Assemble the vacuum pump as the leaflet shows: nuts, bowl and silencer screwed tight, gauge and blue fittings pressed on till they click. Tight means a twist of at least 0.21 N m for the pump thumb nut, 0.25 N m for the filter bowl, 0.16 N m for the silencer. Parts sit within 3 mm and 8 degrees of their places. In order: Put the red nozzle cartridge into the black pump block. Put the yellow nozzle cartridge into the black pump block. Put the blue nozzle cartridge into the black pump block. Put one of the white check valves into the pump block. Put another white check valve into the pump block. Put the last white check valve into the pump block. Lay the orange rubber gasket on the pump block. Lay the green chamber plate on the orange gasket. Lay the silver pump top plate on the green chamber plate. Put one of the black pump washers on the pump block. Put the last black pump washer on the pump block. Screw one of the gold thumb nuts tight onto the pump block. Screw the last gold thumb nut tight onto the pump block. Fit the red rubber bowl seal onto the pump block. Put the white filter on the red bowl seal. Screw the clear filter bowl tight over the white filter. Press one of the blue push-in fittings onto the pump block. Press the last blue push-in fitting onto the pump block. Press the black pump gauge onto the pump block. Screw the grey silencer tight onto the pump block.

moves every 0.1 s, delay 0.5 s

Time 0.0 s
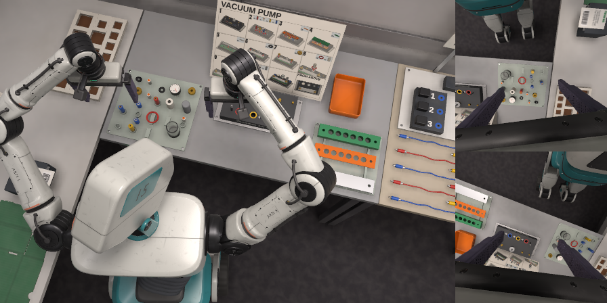C573 R508771366500600500400500502128e549729308 L419781382500600500400500502128e360748349

hold
B500500498
B500500493
B500500486
B500500478
L501500500 B500500471
B500500464
R501500499 B500500458
B500500452
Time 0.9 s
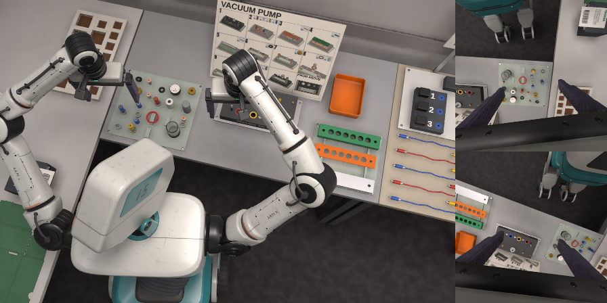C573 R510771365500600500400500504128e550729307 L420781382500600500400500504128e361748350

B500500446
L501500500 B500500441
B500500436
B500500432
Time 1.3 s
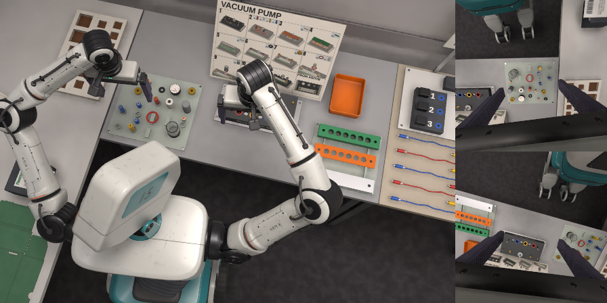C573 R518771358500600500401500514128e552729298 L431781384500600500401500513128e368748357

B500500428
B500500425
B500500422
B500500420
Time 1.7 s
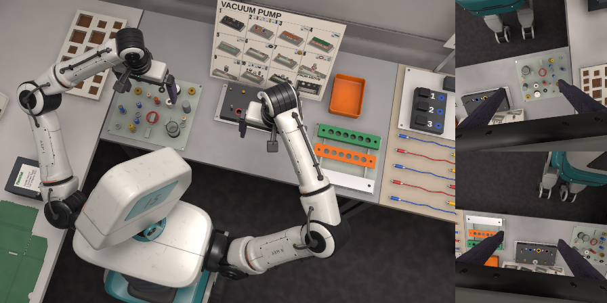C573 R531771345500600500405500530128e554729280 L450781385500600500405500530128e382747368

B500500418
R500500499 B500500417
B500500417
B500500418
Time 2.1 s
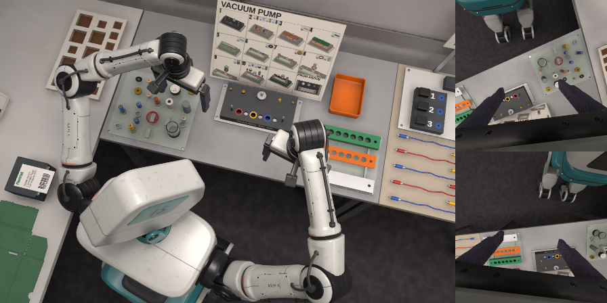C573 R545771324500600500414500551128e553729256 L474781382500600500414500551128e404747380

B500500420
B500500421
B500500423
B500500426
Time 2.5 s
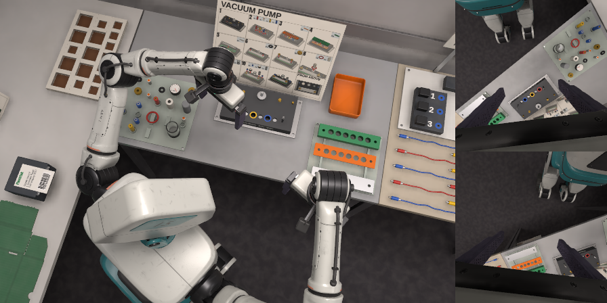C573 R554771297500600500430500571128e545729230 L500781371500600500429500571128e432747387

B500500430
B500500434
B500500439
B500500444
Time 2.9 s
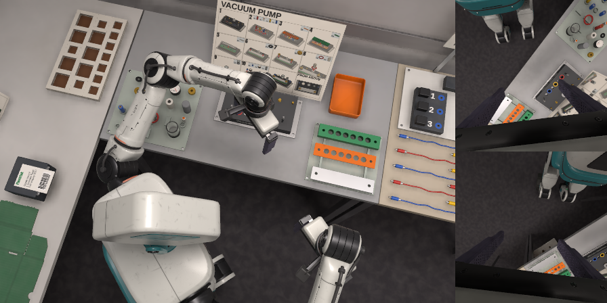C573 R556771270500600500449500586128e530729207 L522781355500600500449500586128e460747387

R500500501 B500500449
B500500455
B500500462
L500500501 B500500468
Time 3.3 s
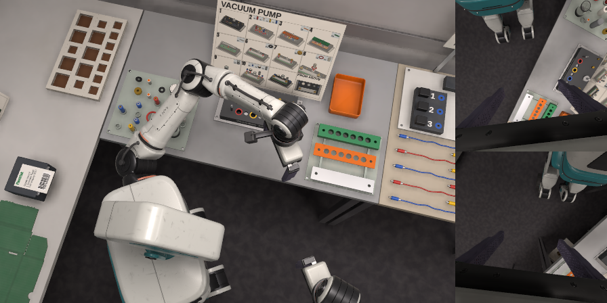C573 R552771246500600500468500595128e513729190 L537781337500600500468500595128e484747381

B500500475
R501500501 B500500482
L499500501 B500500489
B501500496
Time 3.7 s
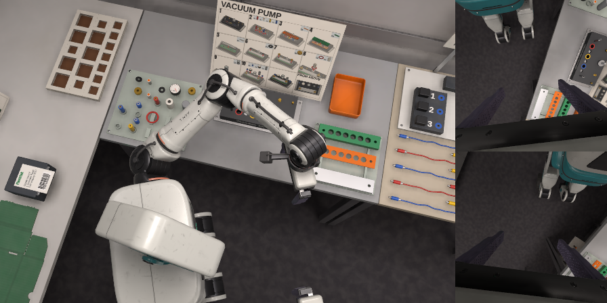C573 R547771231500600500483500599128e499729180 L545781322500600500483500598128e500747374

B509500500
B522500500
B536500500
B547500500
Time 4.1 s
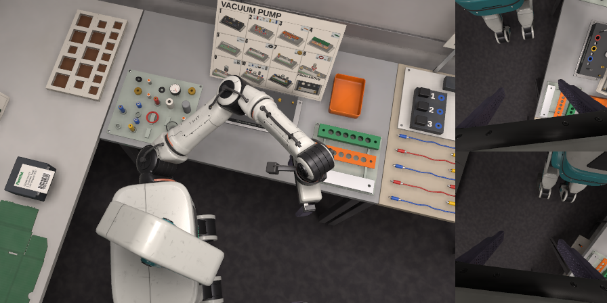C573 R543771224500600500490500599128e491729176 L548781315500600500490500599128e508747369

B555500500
B558500499
B558500499
B553500500
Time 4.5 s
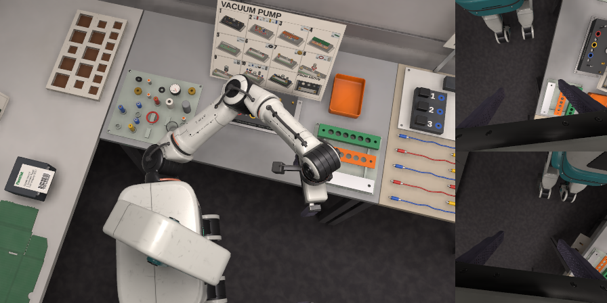C573 R549771225501600500490500600128e495729177 L554780316501600500490500600128e513747369

B544500500
B532500500
B518500500
B506500501
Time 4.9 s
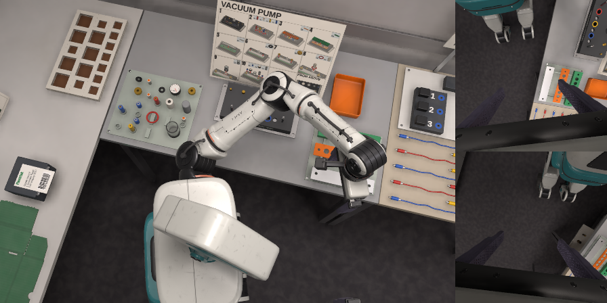C573 R574771227500600500490500600128e518729179 L579781318500600500490500600128e536748372

B499500507
B498500516
B500500526
R501500501 B501500535
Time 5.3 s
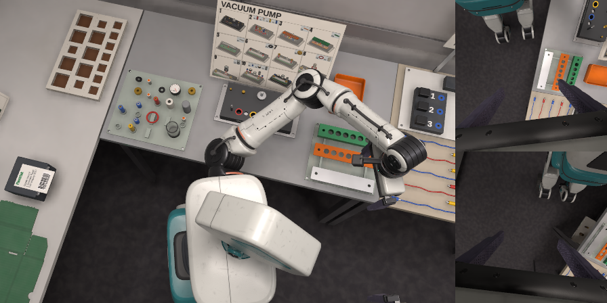C573 R592772229500600500490500600128e538729181 L597781320500600500490500600128e556748374

R501500501 B501500544
L500500501 B500500552
B500500559
R500500501 L499500501 B500500564
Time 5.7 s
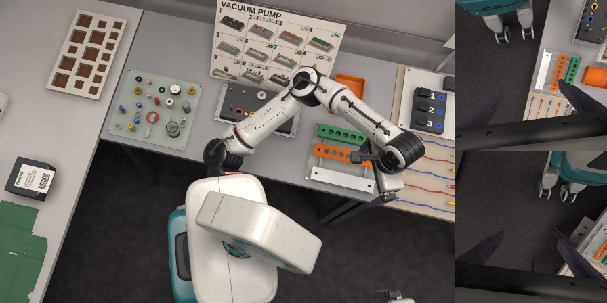C573 R593771232500600500487500599128e541729182 L595781323500600500487500599128e555748375

B501500569
B500500574
B500500577
B500500579
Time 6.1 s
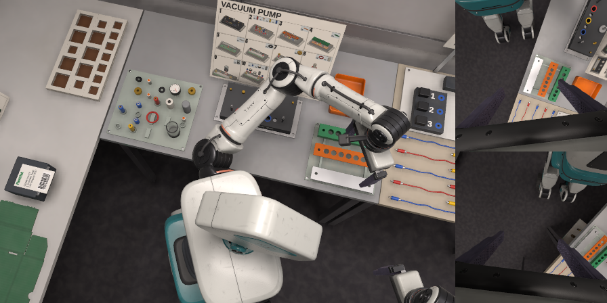C573 R599771247500600500473500596128e554729189 L588781337500600500473500596128e542748382

B500500580
B500500579
B500500577
B500500574
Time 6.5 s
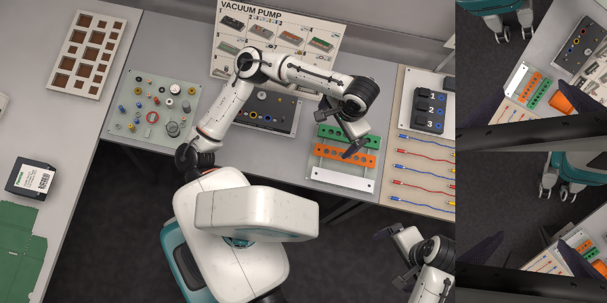C573 R604771271500600500453500588128e572729204 L573781357500600500452500588128e519748390

L500500500 B500500571
B500500566
B500500559
B500500552
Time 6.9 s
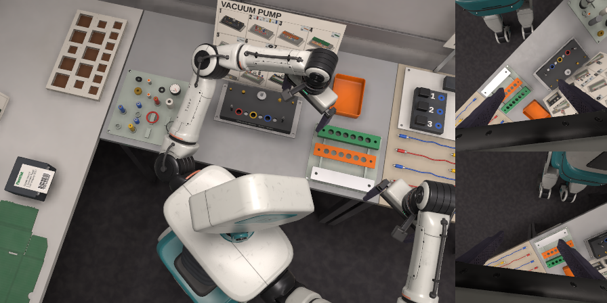C573 R603771298500600500433500574128e588729225 L552781374500600500433500574128e492748393

B500500545
L501500500 B500500537
B500500528
R501500499 B500500518
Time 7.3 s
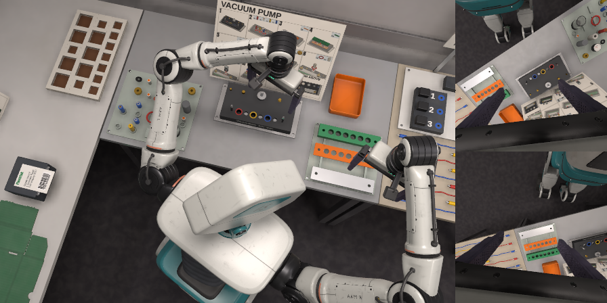C573 R597771320500600500419500558128e598729247 L531781384500600500418500558128e467748390

B500500508
R501500499 L501500499
hold
hold
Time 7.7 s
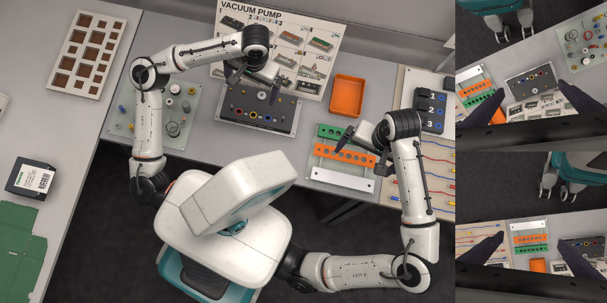C573 R591771333500600500412500547128e601729262 L518781388500600500412500547128e452748385

hold
hold
R501500499
R504500497500502500500
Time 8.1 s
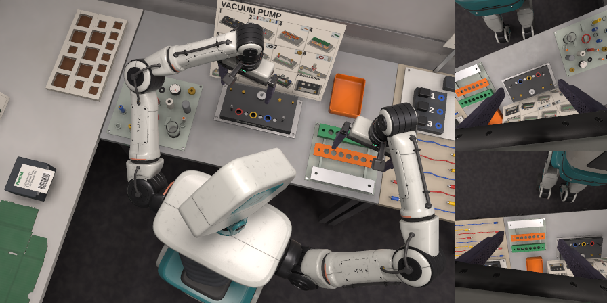C573 R590771335500600500411500545128e602729265 L515781388500600500411500545128e448748383

R508499494501506500500
R513499490501509501500
R517499485502512502500
R521500481502515502500e506507476
R524502477502518503500e505508473
R525504473502520504500e508513470
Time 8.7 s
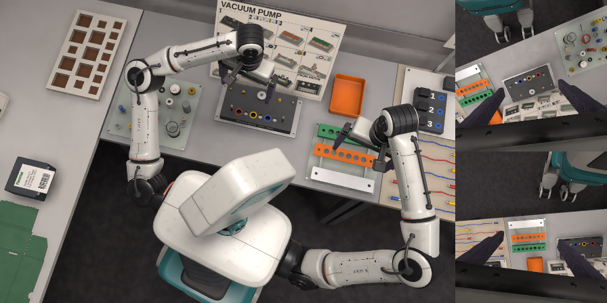C573 R590771335500600500411500546128e602729265 L515781388500600500411500545128e449748383

R525508471502521505500e510518468
R524512469501523507500e510522468
R522517468501524509500e511527468
R519522470500523511500e513532469
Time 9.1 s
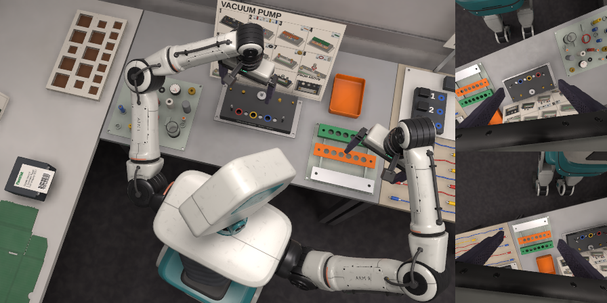C573 R598771328498600503421496561128e605732257 L515781388500600500411500545128e449748383

R515526473499522513500e514537473
R509530477499521514500e514541477
R504534483498518514500e514545482
R499535491497515515500e514546490
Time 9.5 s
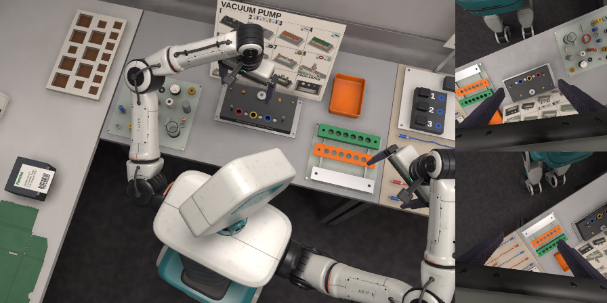C573 R608774316491599508446488583128e609740242 L515781388500600500411500545128e449748383

R494535499497511515500e514546498
R489532506498507513500e515546507
R485529512498503511500e516545514
R482526519498500509500e514542521
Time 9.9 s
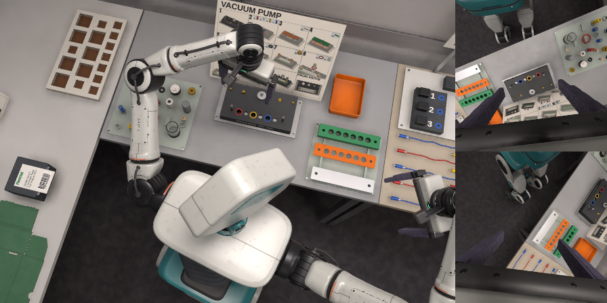C573 R615786304475596515481480596128e615757230 L515781388500600500411500545128e449748383

R480522524499497507500e514537530
R478518528499495505500e513532537
R477514532498495502500e511524542
R479512535497496499500e509517546
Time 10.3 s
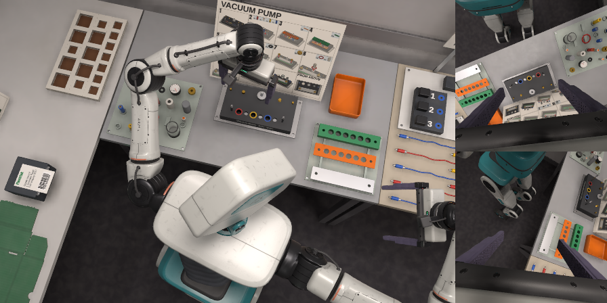C573 R613801303458589518503481598128e622778228 L515781388500600500411500545128e449748383

R483511537497497497500e506511547
R488512539496500494500e504503546
R493513539494504491500e501496546
R498512539494506488500e499491541
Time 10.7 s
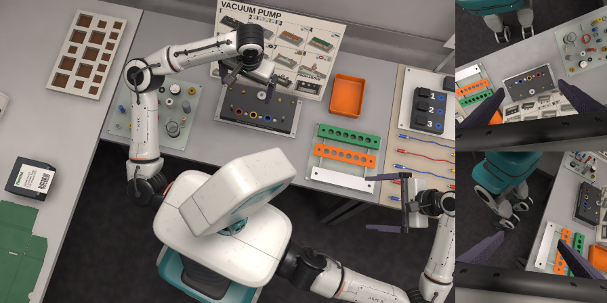C573 R604811313447584514501484599128e628795241 L516781388500600500411500545128e448747384

R502511537495507487500e497490536
R506510534496509486500e495489535
R509508531496509486500e495485528
R510506527497509486500e494483526
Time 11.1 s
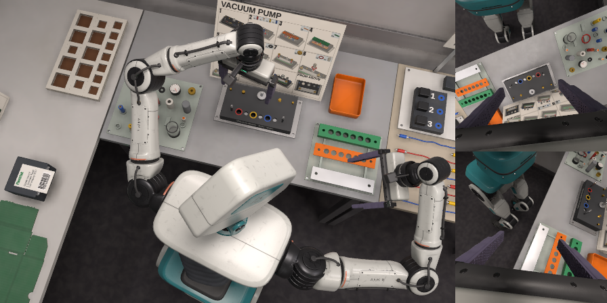C573 R596816329451587507497491599128e631800262 L515781388500600500411500545128e449748383

R510504523498508486500e495486521
R509502520499507488500e494489517
R509500517500506489500e495490513
R508500513500504491500e495490512
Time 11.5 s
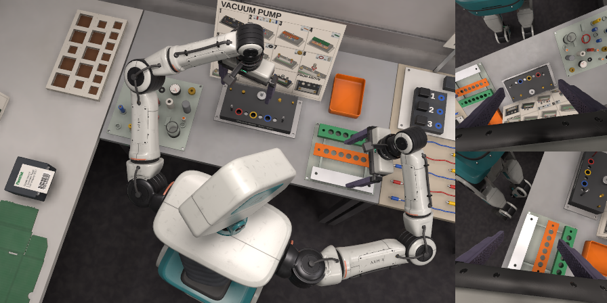C573 R597821345469595502506500600128e629795281 L515781388500600500411500545128e449748383

R506499509500503493500e497493506
R504499505501502496500
R502499502501501498500
R500500501
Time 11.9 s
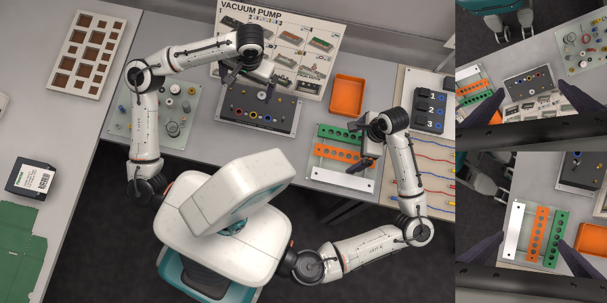C573 R601823356489599500518502598128e626789291 L515781388500600500411500545128e449748383

hold
hold
hold
R500509499500500500460e502499496 L488507503500502500460e485499499
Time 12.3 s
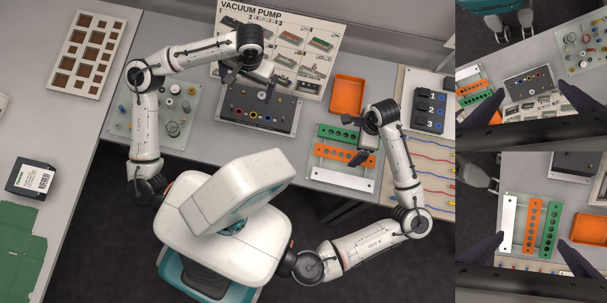C573 R603823360499600500523500597128e625786295 L515781388500600500411500545128e449748383

R500518499500500500460e503498493 L476515507500505500460e469498498
R500520500500500500460e503498492 L465520511500507500460e458499496
R500520500500500500460e502498493 L459523512500508500460e453500493
R500521500500500500461e502502495 L457525512500508500460e453506493
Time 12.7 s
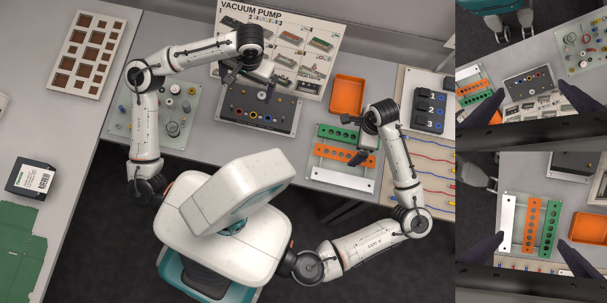C573 R603823361500600500524500597128e625785295 L515781388500600500411500545128e449748383

R500521500 L457525513500509500460e457516496
R500521500 L457526513499509500460e460523498
R500521500 L456526513499509501460e461525496
R500520500500500501500 L456525513500508501500
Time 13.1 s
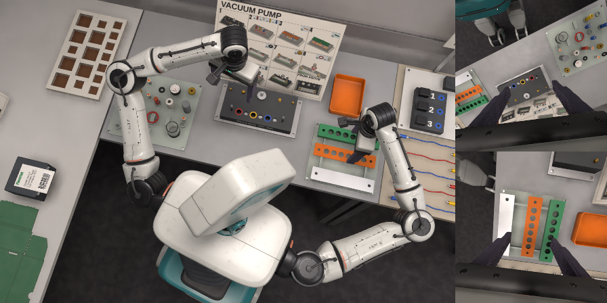C573 R604830360500600500524500597083e626785293 L504788392500600500415500552090e437747383

R500517500 L456525513500508501461
R500510500 L457526513500509501500
L457526513500509500500
L456526512500508500500
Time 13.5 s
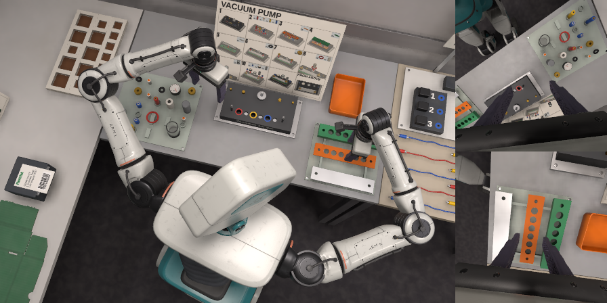C573 R604839360500600500524500597055e627787291 L485799397501600500422501563082e417754380

R500500500 L457527512501508501500
L459529512501509501500
L462532511500509501500
L469535510500508501500
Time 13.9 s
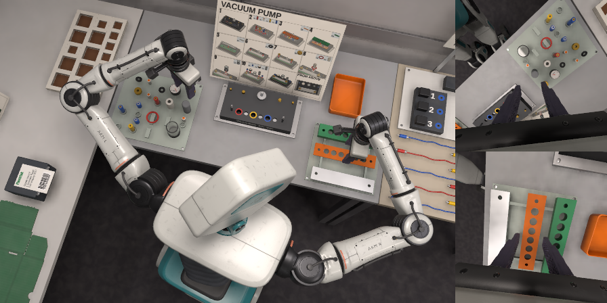C573 R603845360499600500524500597055e627790290 L466811403501600500432501573048e401766377

L477536508500507500500
L486532504500506500500
L494524501501504501500
L498513500501502501500
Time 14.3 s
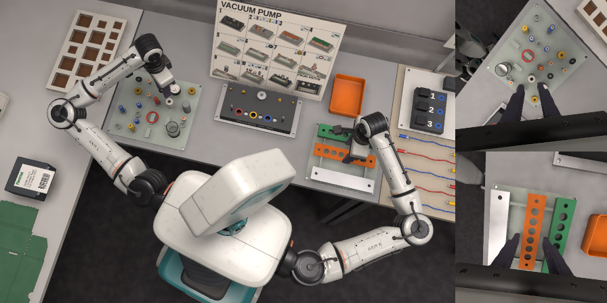C573 R604845360499600500524500597055e627790290 L447823408501600500442501581032e389778369

hold
hold
hold
L500508500
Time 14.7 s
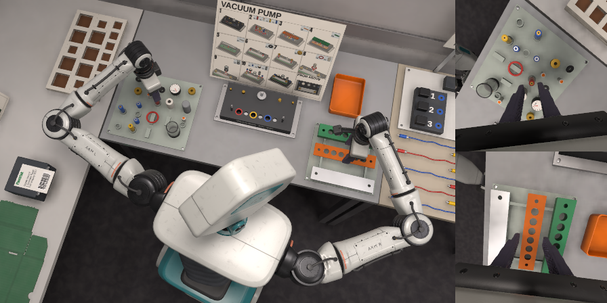C573 R603845360499600500524500597055e627790290 L438838411500600499451501587032e383785363

L500516501
L500518501
L500515500
L500509499
hold
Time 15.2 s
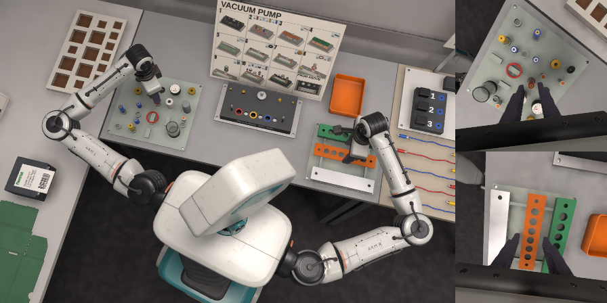C573 R603845360499600500524500597055e627790290 L438840411500600500452500587032e382786362

L500500500
L500500500500500500468
hold
hold
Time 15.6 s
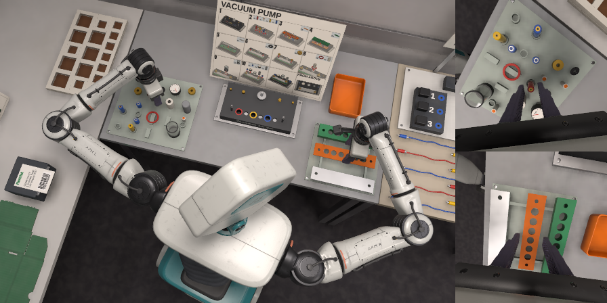C573 R603845360499600500524500597055e627790290 L438847411500600500451500587032e382787362

hold
hold
hold
hold
hold
